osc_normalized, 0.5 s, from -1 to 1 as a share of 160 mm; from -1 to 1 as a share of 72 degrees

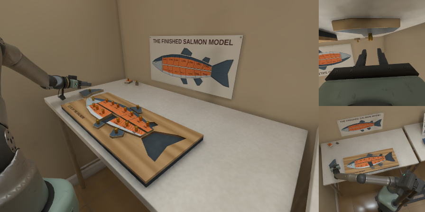R 790 193 893, 83 -47 -29, 50 87 1, 32. Base. Camera -146 -339 1172, 91 7 -42, 7 -100 -2

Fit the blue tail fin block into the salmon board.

[0.000, -0.002, -0.100, -0.008, 0.004, 0.005, 0.42, 0.000, 0.000, 0.000]
